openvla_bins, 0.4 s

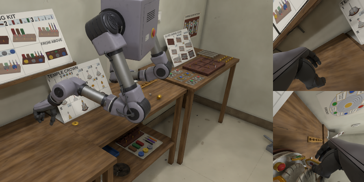R -13 -42 1788, 62 72 31, 6 -43 90, 20, tips 18 28 124, 22 63 125, 5 63 125, -11 40 66, -27 38 59. L -417 138 1210, -12 90 41, 92 26 -28, 40, tips 15 -19 124, 23 -75 125, 5 -74 125, -11 -40 66, -27 -38 59. Base. Camera 888, 5 -89 -45

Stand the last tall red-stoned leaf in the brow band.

99 104 126 119 98 131 68 127 128 128 128 128 128 128 128 128 128 128 128 128 128 128 128 128 128 128 128 128 107 128 128 128 128 128 128 128 128 128 128 128 128 128 128 128 128 128 128
